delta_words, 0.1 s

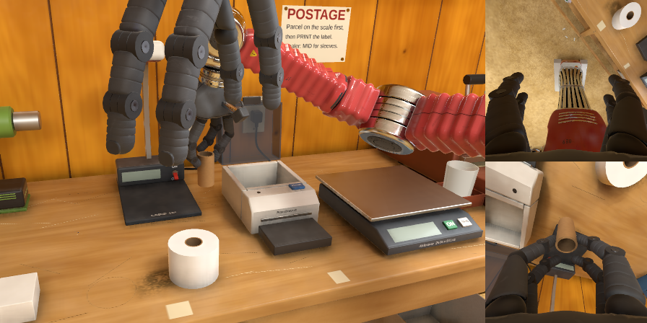R -71 282 762, -18 97 18, -70 0 -71, 26, tips 18 -20 147, 18 22 147, -18 16 145, -18 -17 145. L -21 77 298, 0 100 0, 43 0 90, 126, tips 18 74 147, 18 -74 147, -18 -74 147, -18 74 147. Camera 1243, 1 36 93, 100 -3 0

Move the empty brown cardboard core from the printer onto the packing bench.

R left 39 down 2 near 41 ccw 2 tipleft 1 close 15t500505499i500493498m500500500r500500500 L right 0
